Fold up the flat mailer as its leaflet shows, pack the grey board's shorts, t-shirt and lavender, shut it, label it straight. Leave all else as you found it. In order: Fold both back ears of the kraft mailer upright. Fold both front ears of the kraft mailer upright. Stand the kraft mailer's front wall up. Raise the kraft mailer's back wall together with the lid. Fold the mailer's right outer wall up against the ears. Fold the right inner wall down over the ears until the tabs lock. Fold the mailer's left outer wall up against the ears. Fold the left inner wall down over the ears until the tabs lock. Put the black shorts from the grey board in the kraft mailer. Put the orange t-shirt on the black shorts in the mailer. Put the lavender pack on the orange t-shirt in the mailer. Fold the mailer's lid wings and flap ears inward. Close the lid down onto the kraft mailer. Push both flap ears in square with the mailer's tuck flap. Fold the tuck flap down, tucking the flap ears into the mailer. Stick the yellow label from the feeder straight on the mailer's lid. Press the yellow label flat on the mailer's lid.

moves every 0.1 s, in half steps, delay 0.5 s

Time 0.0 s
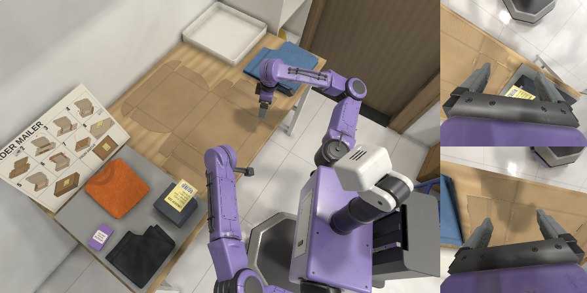C562 R544746431500600500477500403094e623719430 L500734339500600500476500403094e512675256

hold
R500496500 L500496500
R500484500e500486500 L500486500e500486500
R500470500e500470500 L500470500e500470500
R500452500e500454500 L500452500e500454500
R500440498e498448500 L500440498e502446500
R500438498e498446502 L500438498e502444500
R500440500e498446500 L500440500e502444500
R500444500e500446500 L500446500e500446500
R500444500e500446500 L500444500e500446500
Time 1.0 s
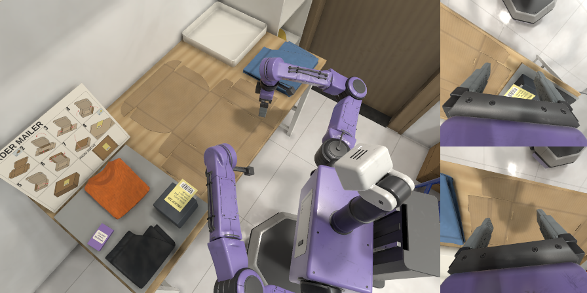C562 R544743431500600500477500403094e623717430 L500732339500600500476500403094e512673256

R500448500e500446500 L500448500e500446500
R500448500e500446500 L500446500e500446500
R500446500e500446500 L500446500e500446500
R500446500e500446500 L500448500e500446500
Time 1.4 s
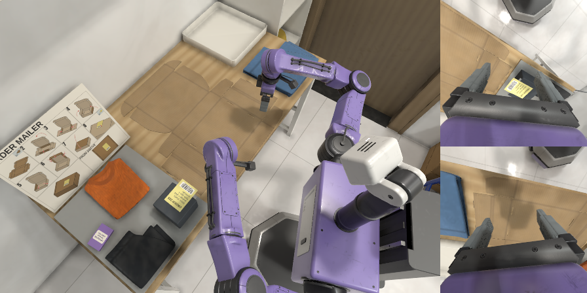C562 R544733431500600500477500403094e623708430 L500722339500600500477500403094e512664256

R500448498e502446500 L500450500e500448500
R500456498e504450498 L500458498e498452500
R500470500e504460498 L500470498e496462500
hold
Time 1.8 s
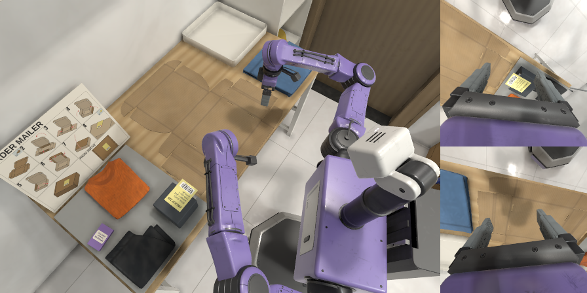C562 R544724431500600500477500403094e623699430 L500712339500600500477500403094e512654256

R500496500
L500498500
hold
hold
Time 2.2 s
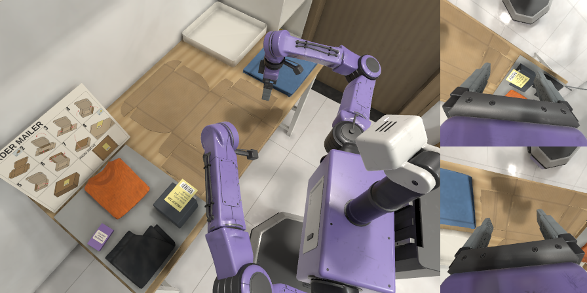C562 R544715431500600500477500403094e623689430 L500704339500600500476500403094e512645256

hold
B501500498
L500500500 B507500488
B515500473
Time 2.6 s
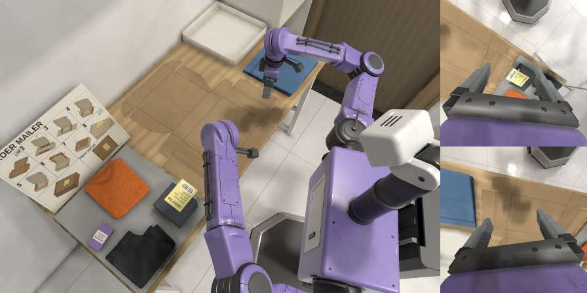C562 R544713431500600500477500403094e623686430 L500702339500600500476500403094e512643256

R500500502 L498502504 B524499456
B531498443
R500502504 B537498433
B540497430
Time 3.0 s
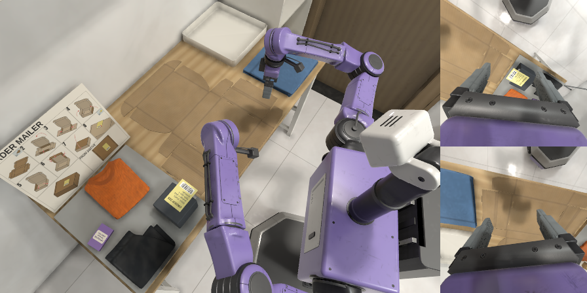C562 R544713431500600500476500403094e623686430 L500702339500600500476500403094e512643256

B541497428
R502500500 B539497430
B535498438
B529498448
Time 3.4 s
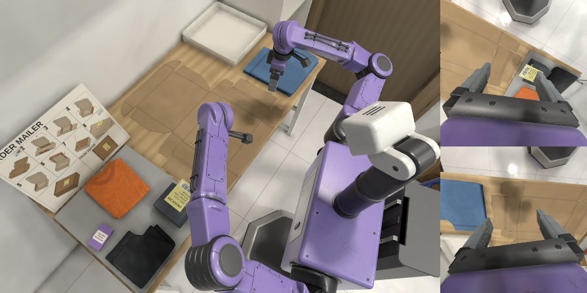C562 R553713440500600500463500407094e630686428 L497702356500600500463500407094e499643269

R500498498 B522499461
B513499476
hold
R498496496 L500498494
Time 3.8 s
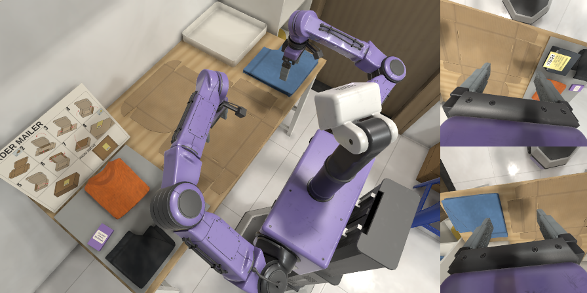C562 R568713453500600500445500417094e640686424 L495702381500600500445500417094e479643295

hold
hold
L498500502
hold
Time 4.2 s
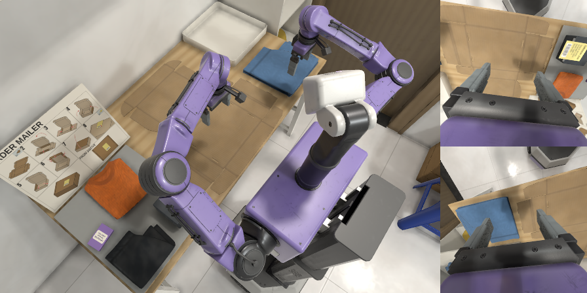C562 R575713458500600500437500422094e646686421 L496702393500600500437500422094e471643313

hold
hold
hold
L494502502502498502500
